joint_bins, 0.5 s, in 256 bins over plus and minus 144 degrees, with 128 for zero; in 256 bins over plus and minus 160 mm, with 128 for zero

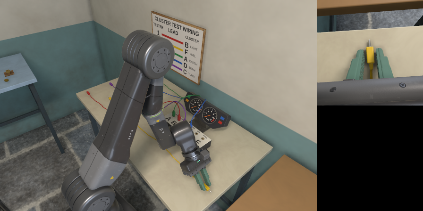R joints 6 42 120 -66 42 -27, 404 -199 17, -9 -60 -79, -99 15 0, 19. Torso joints 419. Base. Camera -34 -382 761, 57 54 -62, 68 -74 -2

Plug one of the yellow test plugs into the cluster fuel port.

128 128 128 128 128 128 0 128 128 128 128
